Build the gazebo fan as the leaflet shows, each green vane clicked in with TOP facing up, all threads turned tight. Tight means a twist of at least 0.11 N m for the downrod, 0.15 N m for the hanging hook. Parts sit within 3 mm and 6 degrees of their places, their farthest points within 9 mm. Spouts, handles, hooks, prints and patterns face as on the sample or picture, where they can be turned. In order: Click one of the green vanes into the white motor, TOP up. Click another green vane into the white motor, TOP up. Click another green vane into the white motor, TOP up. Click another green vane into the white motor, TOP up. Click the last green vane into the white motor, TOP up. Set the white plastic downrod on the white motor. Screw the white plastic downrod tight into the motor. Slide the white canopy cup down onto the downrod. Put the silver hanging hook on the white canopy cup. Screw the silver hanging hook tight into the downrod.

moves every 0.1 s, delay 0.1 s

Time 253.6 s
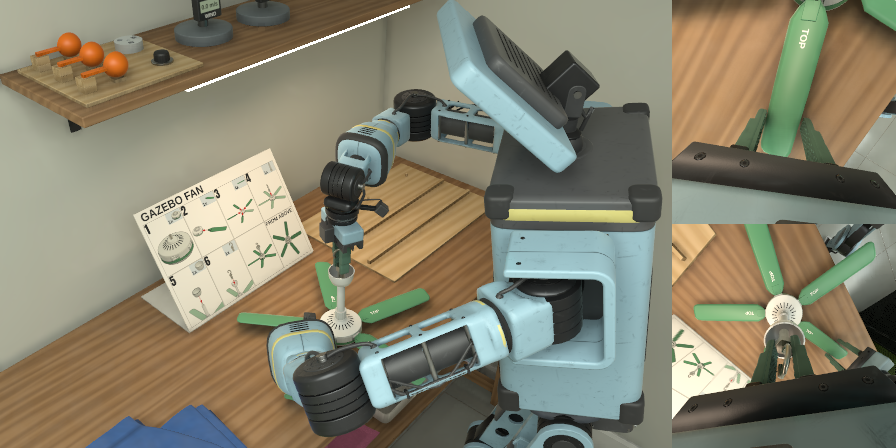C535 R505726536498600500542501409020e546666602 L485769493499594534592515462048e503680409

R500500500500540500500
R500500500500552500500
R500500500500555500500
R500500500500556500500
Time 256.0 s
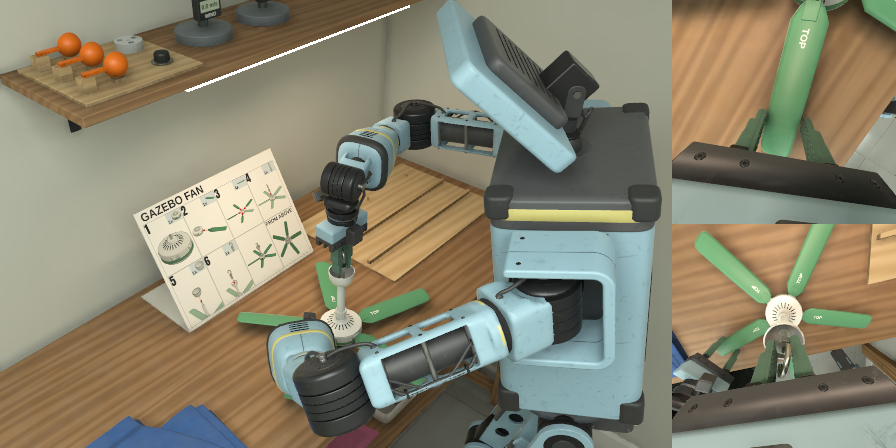C535 R505726537499600500573501568020e547672601 L485769493499594534592515463048e503680409

hold
hold
R500500500500501500532 L501500500500500500521
hold
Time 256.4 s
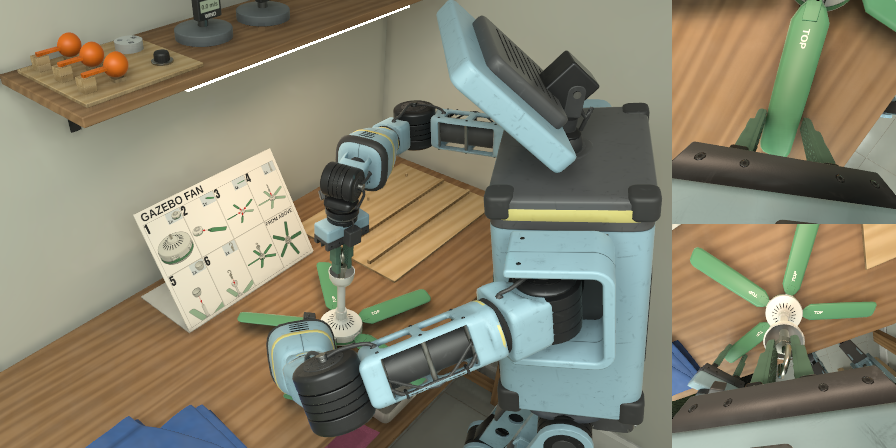C535 R505726536499600500578501563020e547672601 L485769493499594535592515463049e503680409

hold
hold
hold
R500494500 L500494500
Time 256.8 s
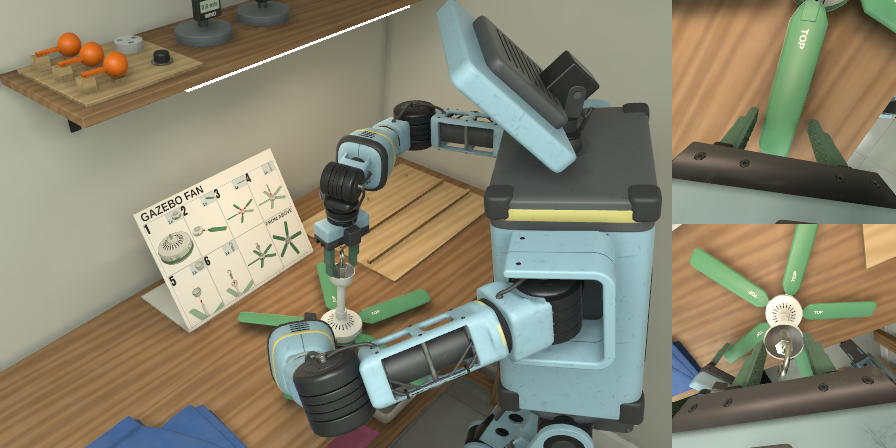C535 R505726536499600500578501562052e547672601 L485769493499594535592515463069e503680409

R500487500 L500485500
R500475500 L499473499
R500465500500500500504 L499463496
R497460506500500502500 L498457487
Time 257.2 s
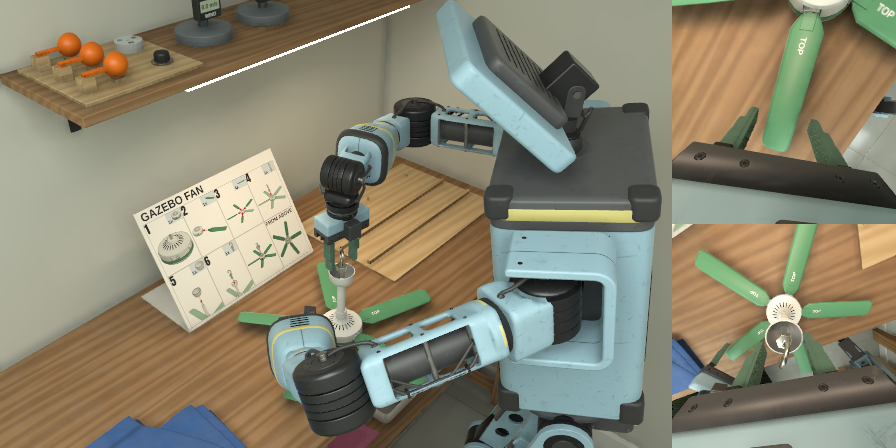C535 R505718537499600500578501562053e546667602 L485761492499594535592515463069e503674405

R494464515500500505507 L498458478
R489475529499500508500 L498464471e513479470
R484487541498500511505 L498471468e516482469
R483495544498500511500 L498481473
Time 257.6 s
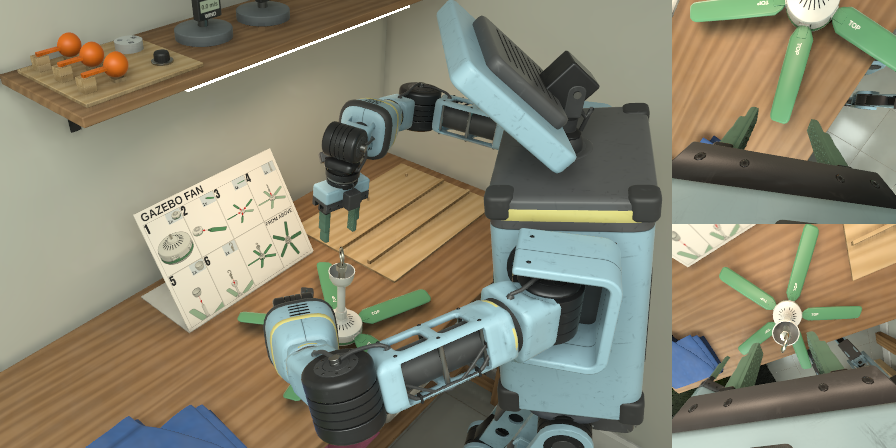C535 R501705545490599499578509562067e552662610 L484744482499594535591515463069e509666393

R485496540499500511500 L498487481
R488497530499500508500 L499494490
R492498521499500506500
R495499511 L500500500
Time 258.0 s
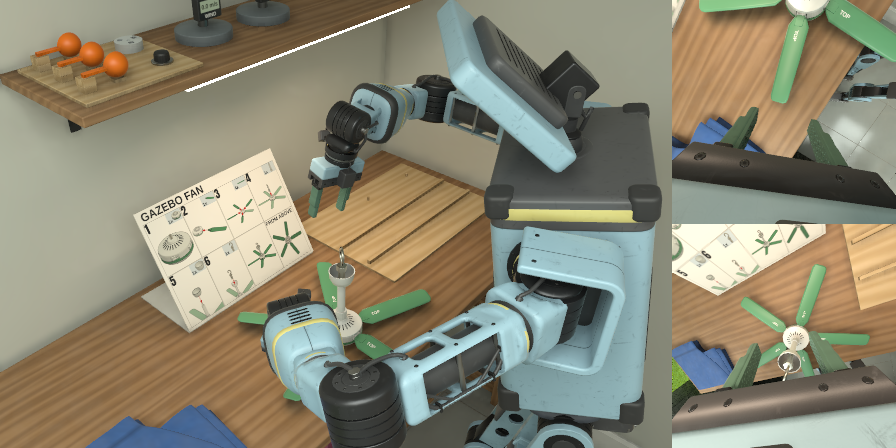C535 R495703561476597497576521562068e560663619 L484739475499594535592515463069e512664388

R498500504500500501503
hold
hold
hold
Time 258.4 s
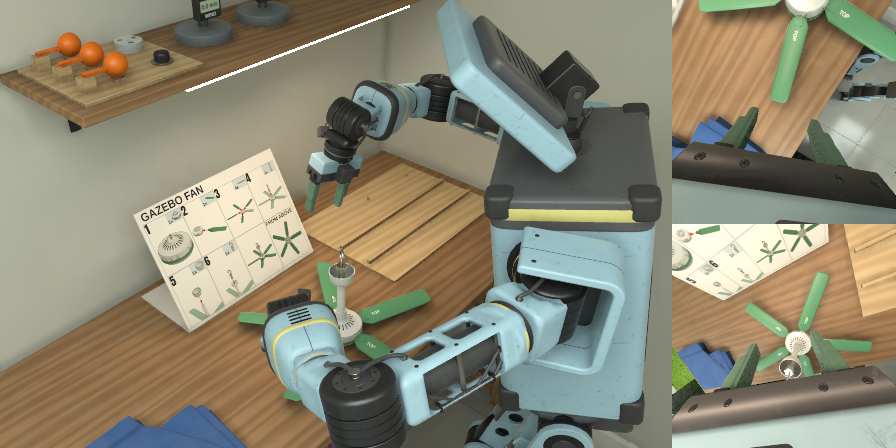C535 R494703562474597496575523562071e561663619 L484739475499594535592515462069e512664388

hold
hold
hold
hold
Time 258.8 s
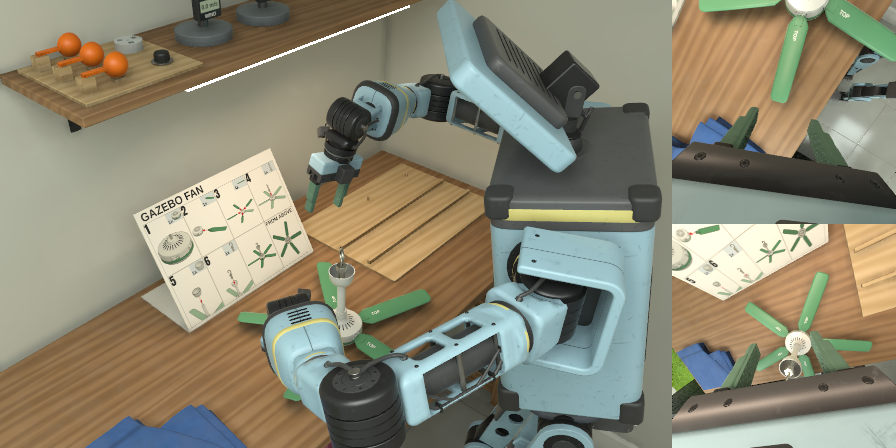C535 R494703562474597496575522562071e561663619 L484739475499594535592515462069e512664388

hold
hold
hold
hold
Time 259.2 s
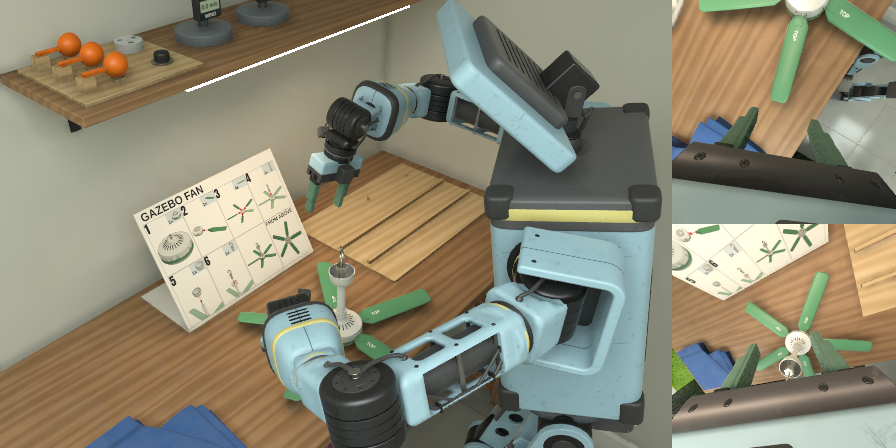C535 R494703562474597496575522562071e561663619 L484739475499594535592515462069e512664388

done
